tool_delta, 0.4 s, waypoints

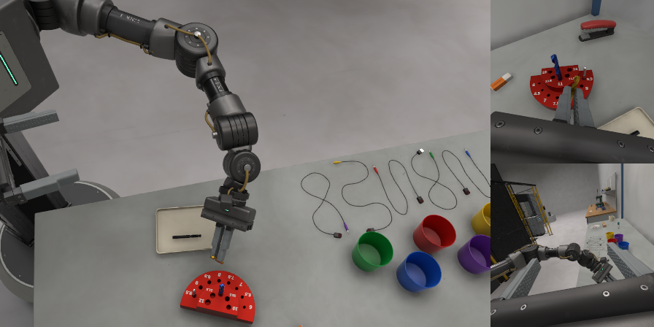R -237 502 342, 88 7 47, 47 1 -88, 110. L 16 851 304, -20 58 -79, -89 24 40, 7. Camera 958, 8 84 54, 100 -9 0

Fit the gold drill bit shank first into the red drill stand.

R500500500 L498486521496527476494
